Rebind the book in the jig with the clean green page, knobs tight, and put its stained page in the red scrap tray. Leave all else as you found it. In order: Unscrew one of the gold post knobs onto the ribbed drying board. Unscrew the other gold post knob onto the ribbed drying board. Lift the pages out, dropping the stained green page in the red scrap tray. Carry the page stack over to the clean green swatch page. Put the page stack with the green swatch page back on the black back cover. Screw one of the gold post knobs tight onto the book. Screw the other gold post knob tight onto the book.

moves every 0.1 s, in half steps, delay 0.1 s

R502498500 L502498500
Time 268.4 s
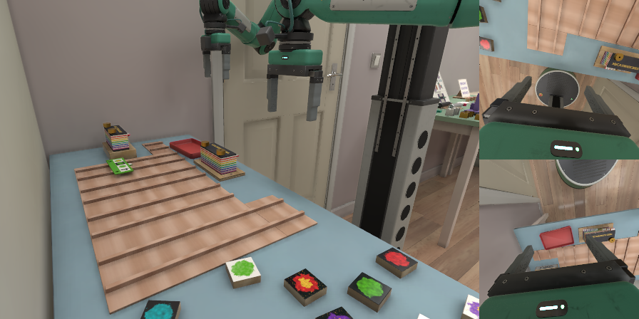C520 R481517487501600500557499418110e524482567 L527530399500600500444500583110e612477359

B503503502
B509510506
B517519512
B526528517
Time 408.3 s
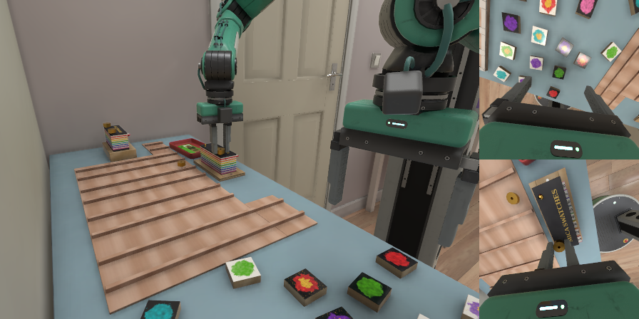C520 R488561427500600500598500520022e498469512 L542545319500600500428500570110e633493297

R503500499500616500500
R502500501499616502500
R502500501499616502500
R502500501497618501500e558552500
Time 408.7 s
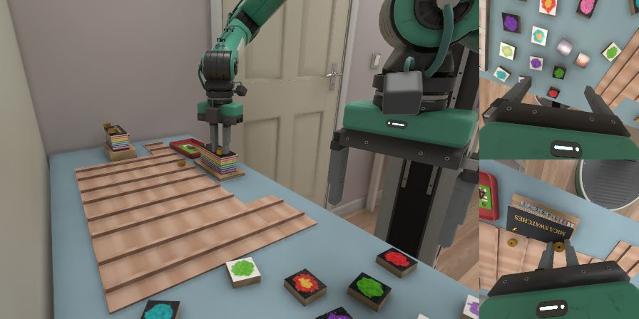C520 R488561427500600500578500437022e506477513 L542545319500600500428500570110e633493297

R501500498497618501500
R501500498500616500500
R503500499500616500500
R503500499499618502500
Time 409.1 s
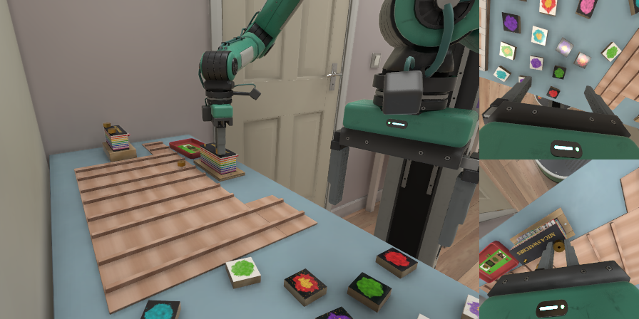C520 R488561427500600501501501400022e521489512 L542545319500600500428500570110e633493297

R503502499499618502500
R503502499497618501500
R502502501497618501500
R502502501500608500500e577552449
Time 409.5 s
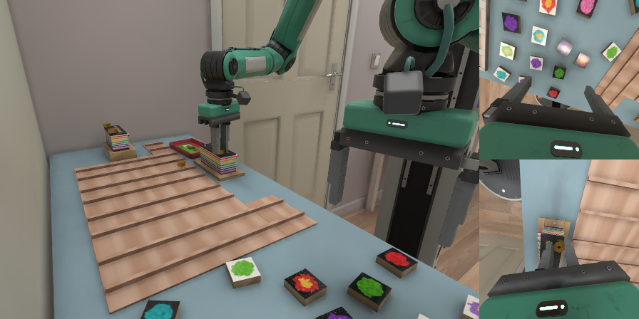C520 R488560427500600500423500436022e539503504 L542545319500600500428500570110e633493297

R504502502500566500500
R502502501500524500500
hold
hold
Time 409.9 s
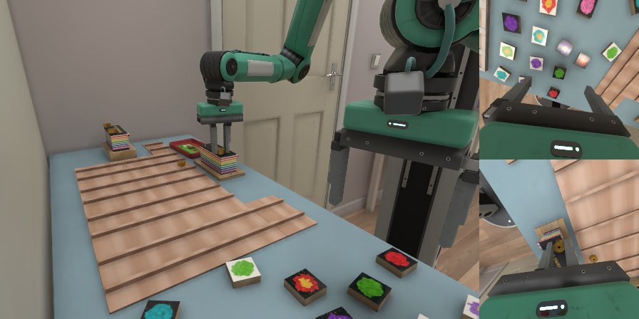C520 R488560427500600500407500462022e545506500 L542545319500600500428500570110e633493297

R502498501500500500500
hold
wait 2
R502500501500450500512
R500500500500400500500
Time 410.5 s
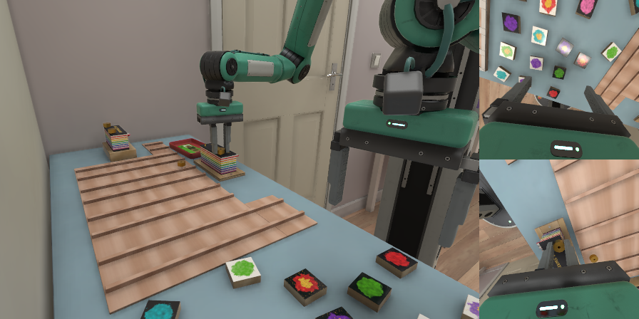C520 R488560427500600500409500459022e543505502 L542545319500600500428500570110e633493297

R500500500500384500500
R501498498500386500500e413440540
R503498499500386500500
R502496501501386498500
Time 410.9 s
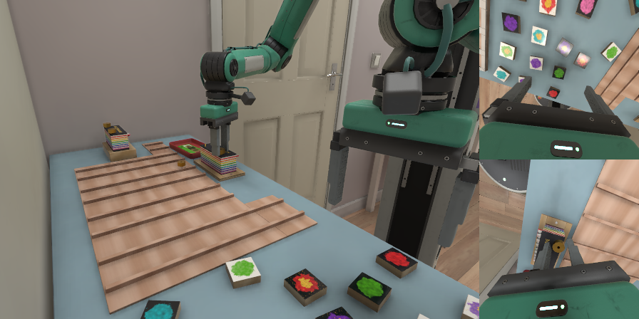C520 R488561427499600500473500404034e524492511 L542545319500600500428500570110e633492297

R504496502501386498500
R503496499500384500500
R503498499500386500500
R503498499501384498500
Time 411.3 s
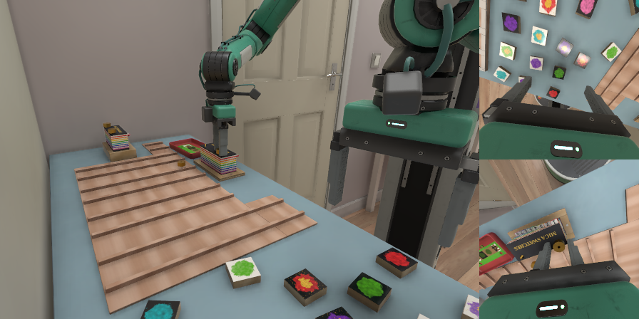C520 R488561427499600500556501417034e509480513 L542545319500600500428500570110e633493297

R503498499501384498500
R502496501500386500500
R502496501500384500500
R504496500500386500500
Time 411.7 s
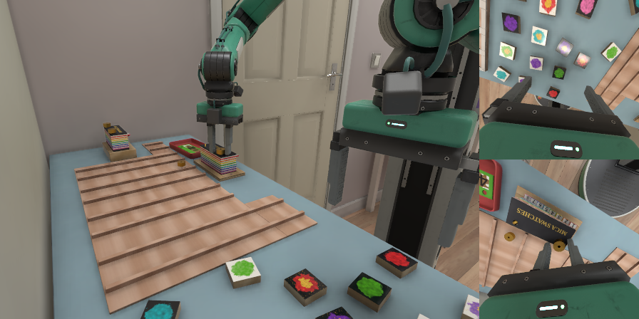C520 R488561427500600500599500489034e499470512 L542545319500600500428500570110e633493297

R503498499500384500500
R503498499500386500500
R504498500502386501500
R504496500502386501500
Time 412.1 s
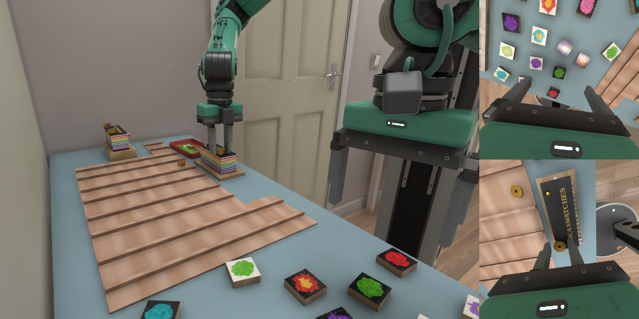C520 R488561427500600500572500570034e493465510 L542545319500600500428500570110e633493297

R502496501500386500500
R502498501500386500500
R502498501502384501500
R503496499502384501500
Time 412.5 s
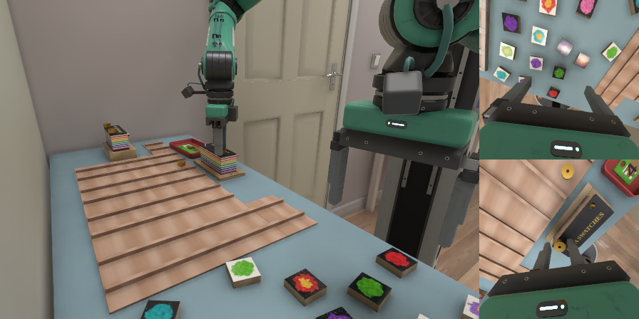C520 R488561427500600500493500600034e489460508 L542545319500600500428500570110e633493297

R504498500500386500500
R504498500500394500500
R502498501500432500500
R502498501500476500500
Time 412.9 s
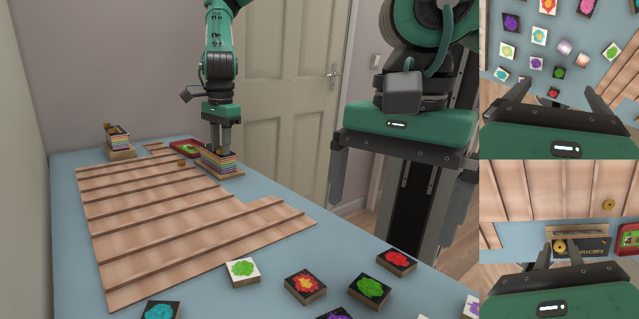C520 R488561427500600500424500564034e486458507 L542545319500600500428500570110e633493297

R504498502
hold
hold
R502498501
R503498503
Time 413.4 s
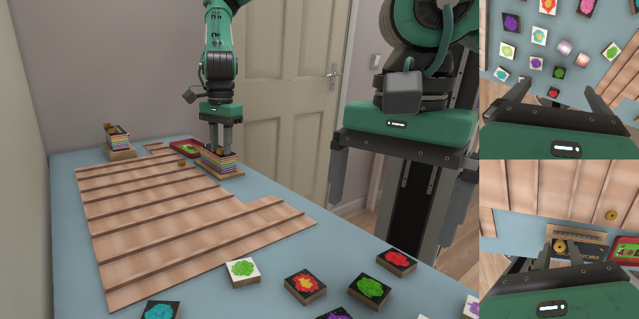C520 R488561427500600500421500561034e486458507 L542545319500600500428500570110e633493297

hold
hold
hold
R502498501500548500486
R502498501500598500500
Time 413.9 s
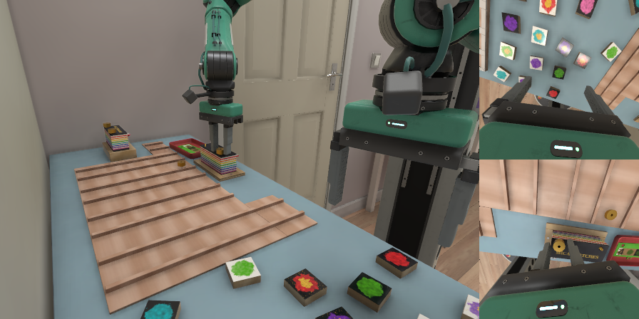C520 R489561427500600500423500564032e486458507 L542545319500600500428500570110e633493297

R502498501500616500500e519522508
R503498499500614500500
R502498501500616500500
R502498501497616501500
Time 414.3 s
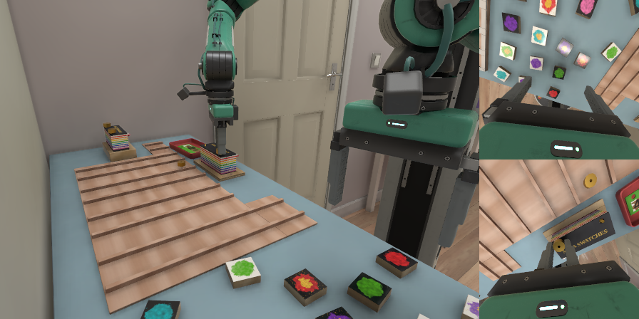C520 R488561427500600500498500600023e490462509 L542545319500600500428500570110e633492297

R502498501499616502500
R502500501500614500500
R502500501498616499500
R502500501499616502500
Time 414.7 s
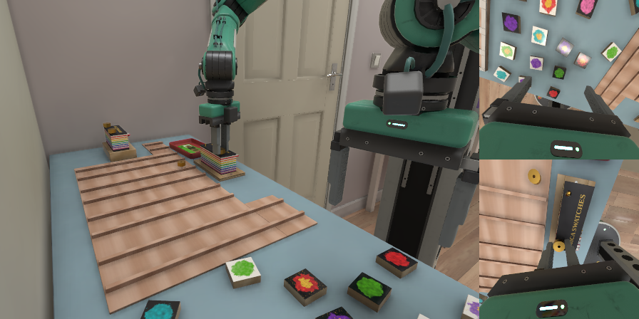C520 R488561427500600500576500565023e494466511 L542545319500600500428500570110e633492297

R502500501499614502500
R502500501499614502500
R502500501500614500500
R502500501500616500500e543542507
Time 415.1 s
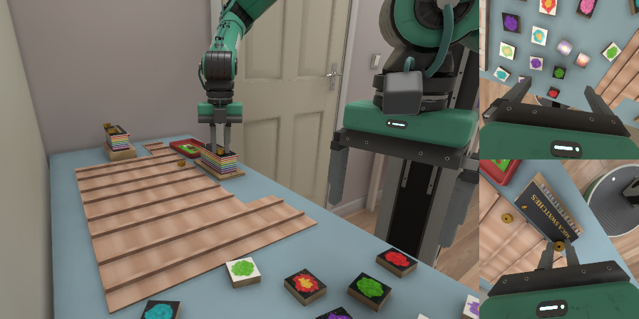C520 R488561427500600500599500484023e501472513 L542545319500600500428500570110e633492297

R502500501499616502500
R502500501499616502500
R502500501499614502500
R502500501499614502500
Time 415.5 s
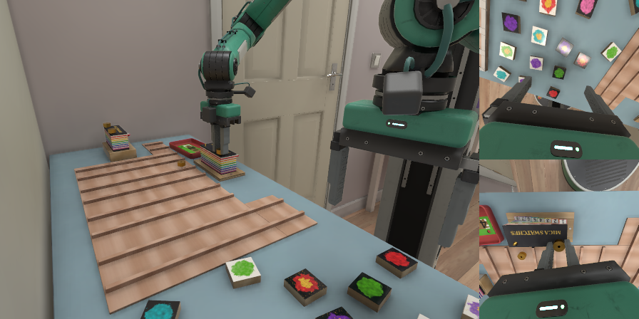C520 R488561427500600500551500414023e512482514 L542545319500600500428500570110e633493297

R502500501500616500500
R502500501500616500500
R504500502499614502500
R504500502499616502500
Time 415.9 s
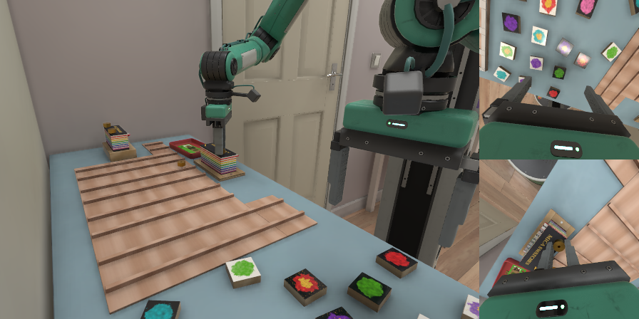C520 R488561427500600500467500406023e528494510 L542545319500600500428500570110e633492297

R504500502500616500500
R502500501500608500500
R502500501500566500500
R502500501500522500500
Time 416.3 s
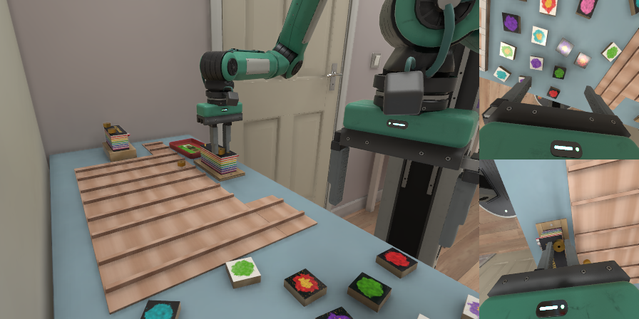C520 R488561427500600500409500459023e544505501 L542545319500600500428500570110e633492297

hold
hold
R502498501500500500500
hold
hold
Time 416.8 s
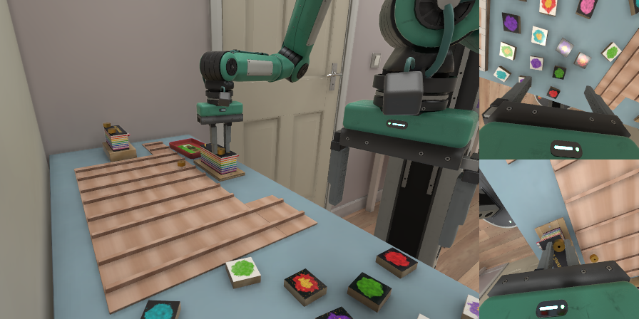C520 R488561427501600500407501463023e544505501 L542545319500600500428500570110e633493297

hold
R502498501500500500500
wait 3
R502498501499450502511
R502500501499400502500
R500500500500384500500
R500498500501386498500
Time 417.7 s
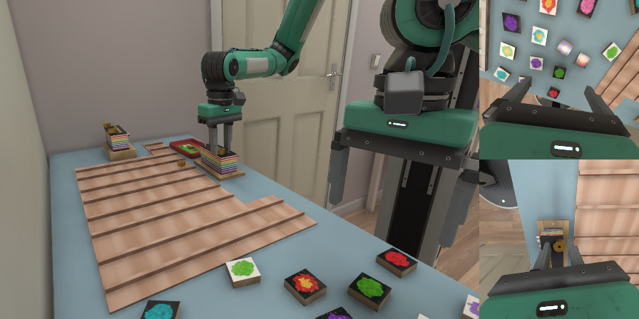C520 R488561427500600500444500417034e533497508 L542545319500600500428500570110e633492297

R502498501500386500500e413438527
R503496499500384500500
R504496500500386500500
R503496499500384500500
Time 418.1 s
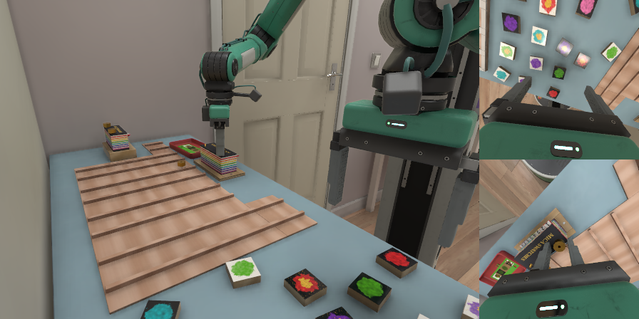C520 R488561427500600500526500404034e515484513 L542545319500600500428500570110e633492297

R502498501500384500500
R503498499501386498500
R503496499501386498500
R503496499500384500500
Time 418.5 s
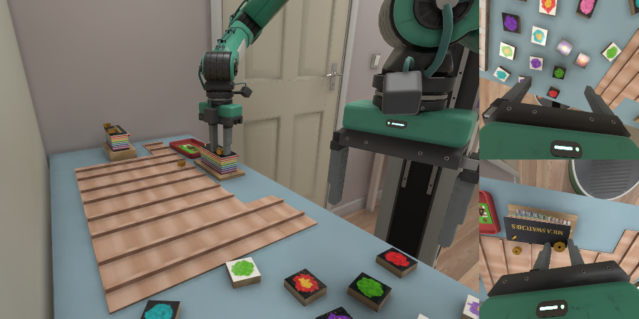C520 R488561427500600500591500458034e503474513 L542545319500600500428500570110e633492297

R502498501500386500500
R502498501500386500500
R503496499500384500500
R504496500500386500500
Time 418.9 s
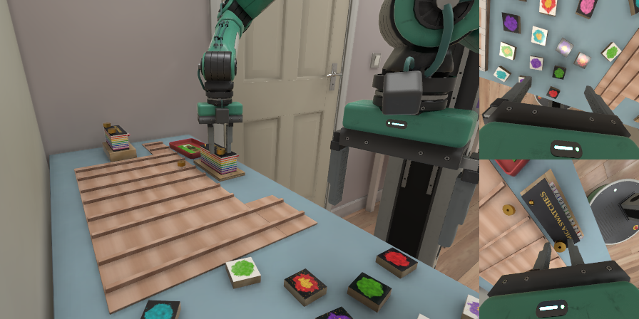C520 R488561427500600500591500542034e495467511 L542545319500600500428500570110e633492297

R504498502502384501500
R503498499502386501500
R503498499500384500500
R503498499500384500500
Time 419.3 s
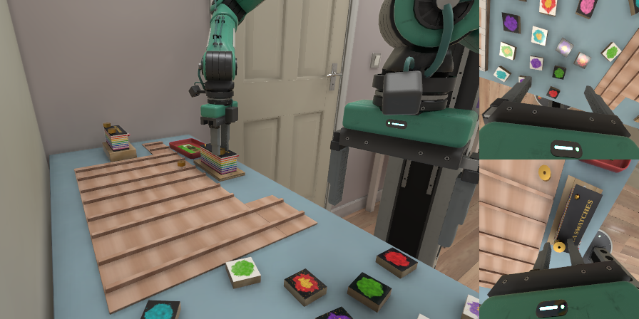C520 R488561427500600500525500597034e490462509 L542545319500600500428500570110e633492297

R504498502500386500500
R504496502500384500500
R504496502500384500500
R503498499502394501500
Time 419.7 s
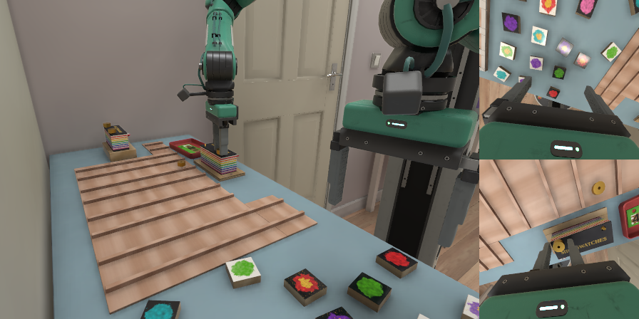C520 R489561427500600500442500581034e487458508 L542545319500600500428500570110e633492297

R503498499500434500500
R503498499500478500500
hold
hold
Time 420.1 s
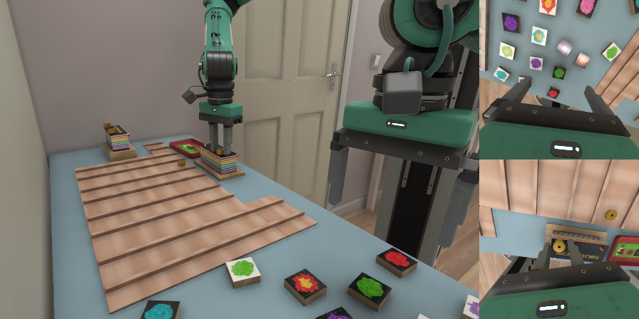C520 R489561427500600500421500561034e486458507 L542545319500600500428500570110e633492297

R502498501500548500486
R502498501500598500500
R502498501497614501500
R502498501499614502500e518520509
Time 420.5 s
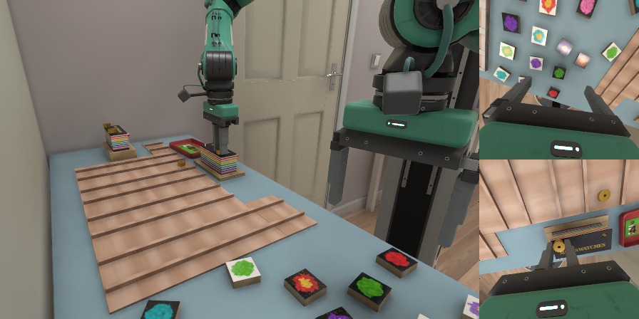C520 R488561427500600500466500594023e488459508 L542545319500600500428500570110e633492297

R504498500500616500500
R504498500498616499500
R502498501498614499500
R502498501500616500500
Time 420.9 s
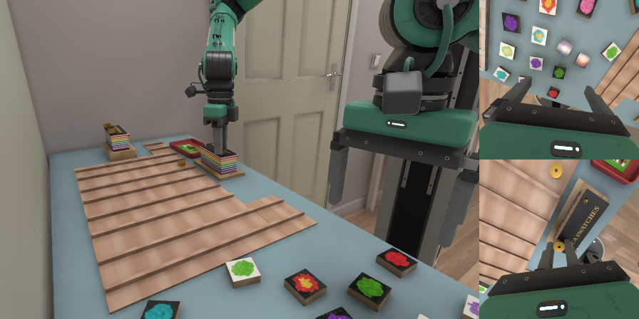C520 R488561427500600500550500587023e492463510 L542545319500600500428500570110e633493297

R503498499500618500500
R503498499499616502500
R502498501499616502500
R502498501500616500500e536536508
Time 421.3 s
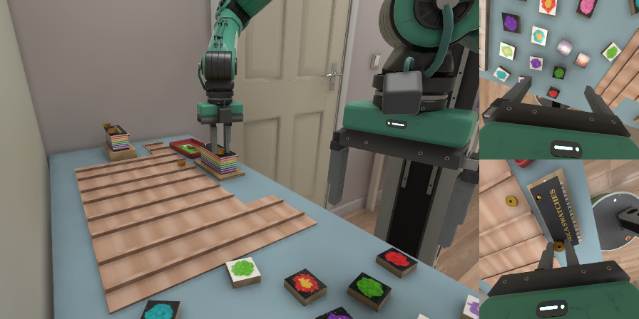C520 R488561427500600500599500516023e497468512 L542545319500600500428500570110e633493297

R502500501500614500500
R502500501499616502500
R502498501499614502500
R502500501500616500500
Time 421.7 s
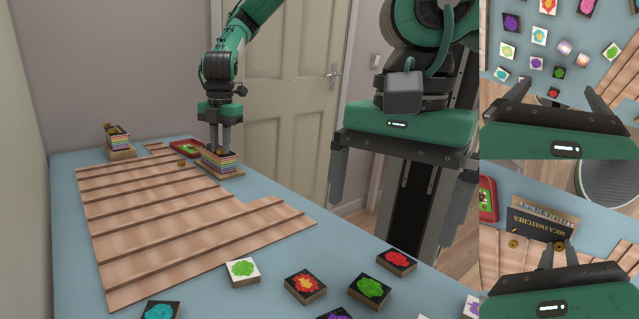C520 R488561427500600500576500435022e506476514 L542545319500600500428500570110e633493297

R502500501500616500500
R502500501499616502500
R502500501499614502500
R502500501500616500500
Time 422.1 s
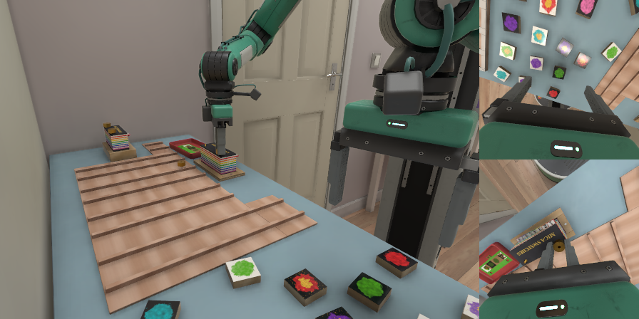C520 R488561427500600500499500400022e519487513 L542545319500600500428500570110e633493297

R502500501500616500500
R502500501499614502500
R503500503499616502500
R503500503499608502500
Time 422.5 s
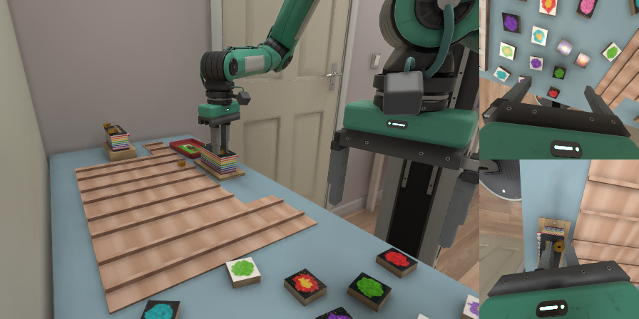C520 R488561427500600500422500437022e537501506 L542545319500600500428500570110e633493297

R502500501500566500500
R502500501500522500500e509508489
hold
hold
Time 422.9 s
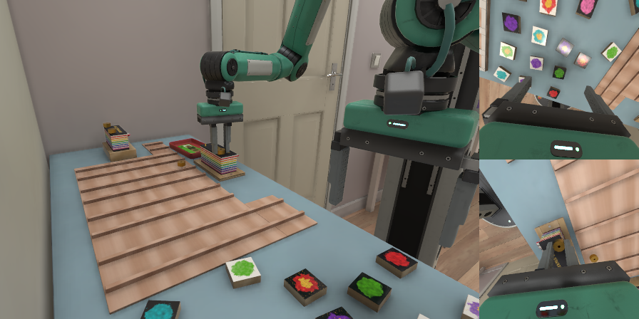C520 R488561427500600500407500462022e543504502 L542545319500600500428500570110e633492297

R502498501500500500500
hold
hold
hold
R502498501500500500500
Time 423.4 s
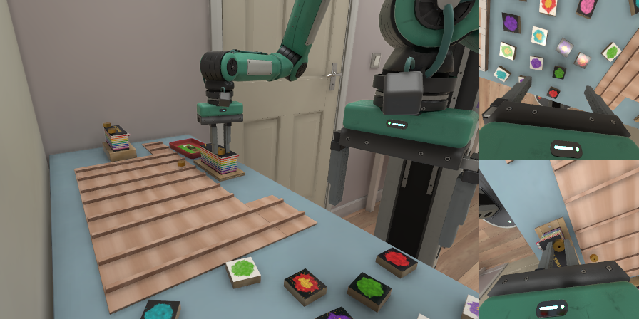C520 R488561427500600500407500463022e543505502 L542545319500600500428500570110e633492297

hold
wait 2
R502498501500490500512
R502498501500448500500
R503500499500406500500
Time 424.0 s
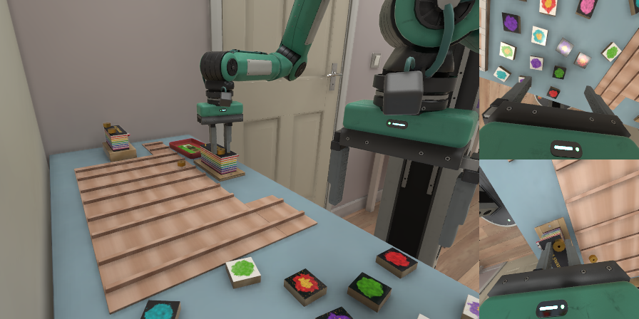C520 R488561427500600500415500448034e540502504 L542545319500600500428500570110e633492297

R500498500500388500500
R500498500500384500500
R502498501500386500500
R503496499500384500500
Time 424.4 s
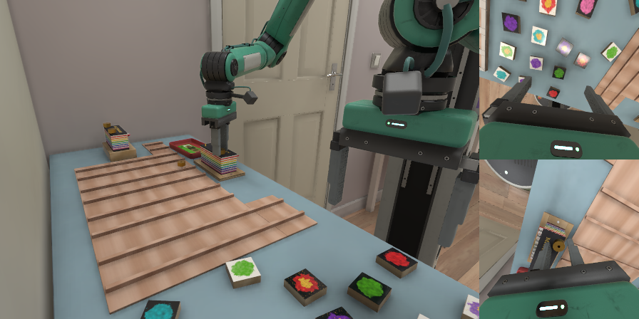C520 R488561427500600500483500401034e523490512 L542545319500600500428500570110e633492297

R503496499501384498500
R503496499501386498500
R502498501500386500500
R503498499500384500500
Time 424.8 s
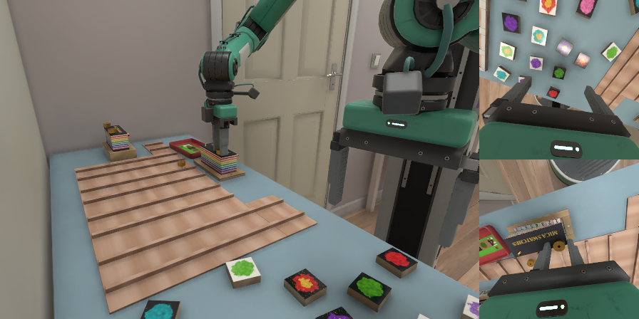C520 R488561427500600500565500424034e508478514 L542545319500600500428500570110e633492297

R504496500500384500500
R503496499500386500500
R502498501500386500500
R502498501502384501500
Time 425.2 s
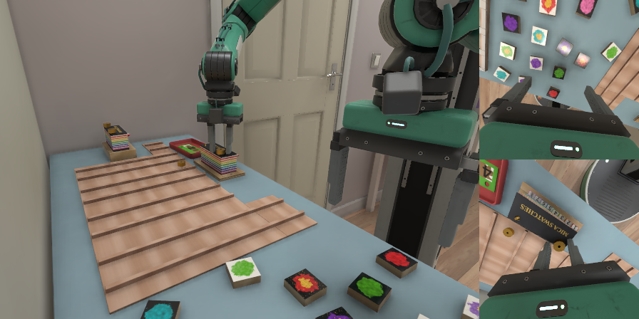C520 R488561427500600500600500500034e498469512 L542545319500600500428500570110e633492297

R503496499502384501500
R503496499501384498500
R504498502501384498500
R504498500500384500500
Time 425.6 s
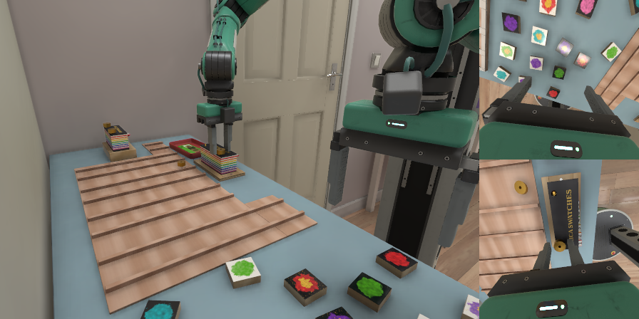C520 R488561427500600500564500577034e492464510 L542545319500600500428500570110e633492297

R503496499500384500500
R503496499500384500500
R504498502502386501500
R504498502500386500500
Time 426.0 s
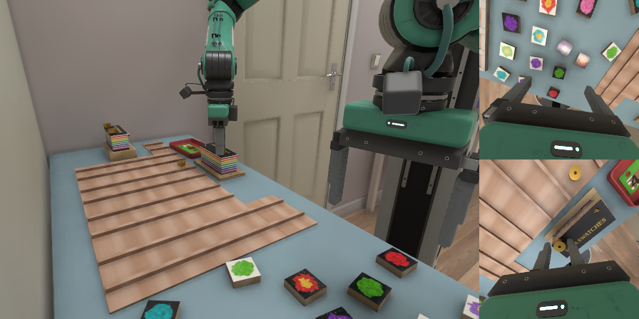C520 R488561427500600500483500598034e488460508 L542545319500600500428500570110e633492297

R503498499500384500500
R502498501500392500500
R502498501500432500500
R502498501499478502500
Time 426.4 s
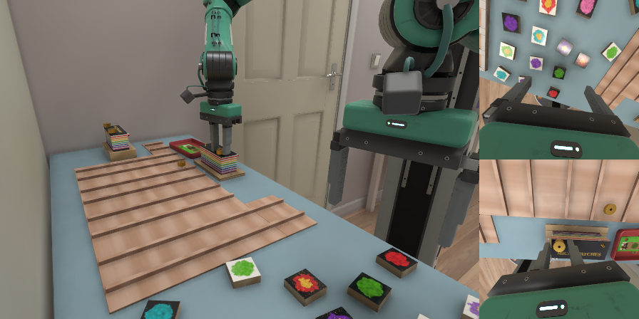C520 R488561427501600500422500562034e486457507 L542545319500600500428500570110e633492297

hold
R504496500500500500500
hold
hold
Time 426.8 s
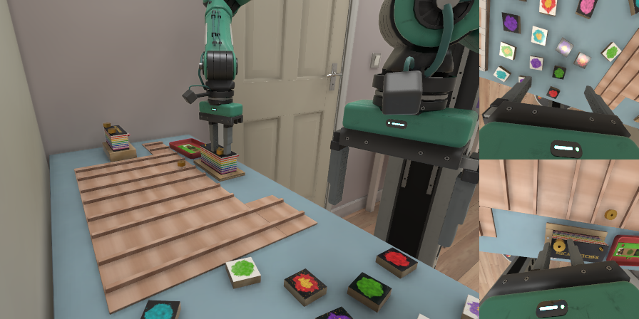C520 R489561427500600500421500561034e486457507 L542545319500600500428500570110e633492297

R502498501500548500486
R502500501500598500500
R502500501500614500500
R502500501499616502500
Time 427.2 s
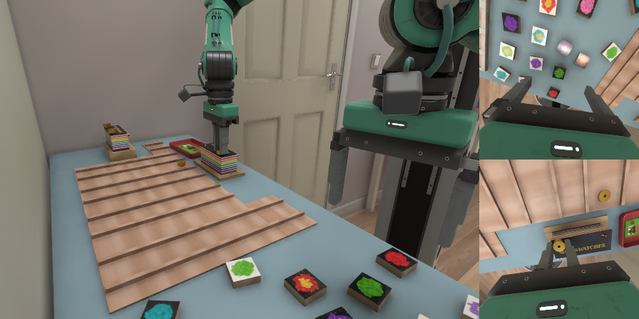C520 R488561427500600500466500594023e488459508 L542545319500600500428500570110e633492297

R502500501499616502500
R502500501500616500500
R502500501498618499500e522524509
R502500501497616501500
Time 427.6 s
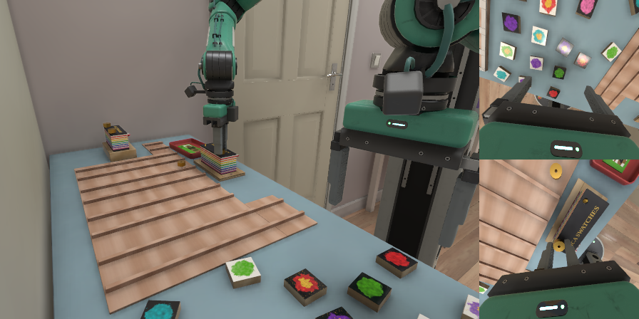C520 R488561427500600500550500586023e491463510 L542545319500600500428500570110e633492297

R502500501499616502500
R502500501500616500500
R502500501498616499500
R502500501499616502500
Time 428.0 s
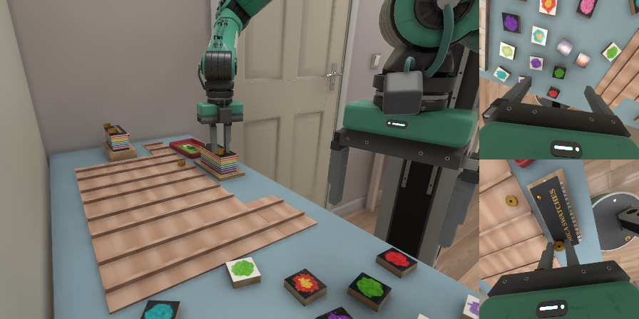C520 R488561427500600500599500516023e497468512 L542545319500600500428500570110e633492297

R501500503500614500500
R501500503500616500500
R501500503499616502500e547544506
R501500503499614502500
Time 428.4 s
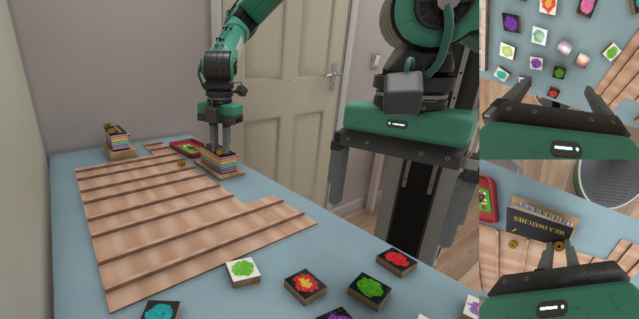C520 R488561427500600500576500435023e505475514 L542545319500600500428500570110e633492297

R501500503500616500500
R499500502500616500500
R499500502499616502500
R501500503499614502500
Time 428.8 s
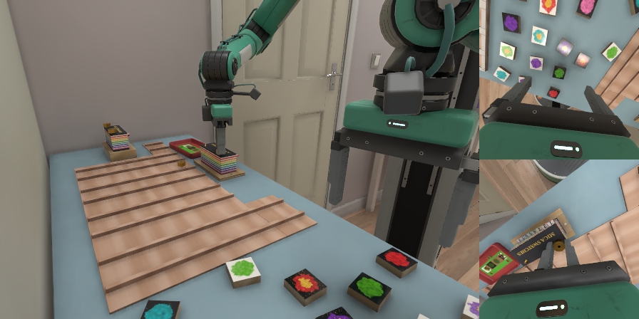C520 R488561427500600500499500400023e518486513 L542545319500600500428500570110e633493297

R501500503500614500500
R501500503500614500500
R501502503500616500500
R501502503501608503500
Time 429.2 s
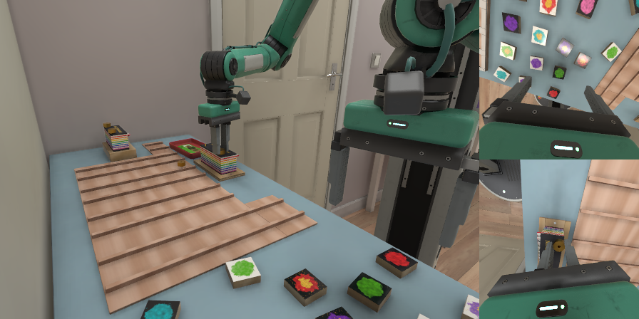C520 R488561427501600500423500436023e536499507 L542545319500600500428500570110e633493297

R500502504501568503500
Re511508489
R500502504500502500500
hold
